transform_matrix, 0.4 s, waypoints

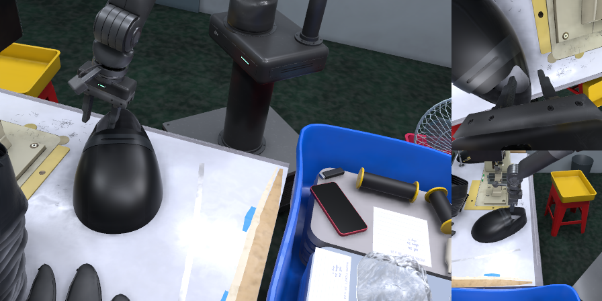R 658 339 844, 21 -8 -97, 70 -68 21, 46. Camera 863 1114 1469, -44 -61 -66, -86 50 11
matrix: 0.681 0.701 0.213 0.658 0.727 -0.683 -0.076 0.339 0.092 0.206 -0.974 0.844; gripper: 0.046

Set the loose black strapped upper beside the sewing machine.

matrix: 0.681 0.701 0.213 0.629 0.727 -0.683 -0.077 0.335 0.091 0.207 -0.974 0.921
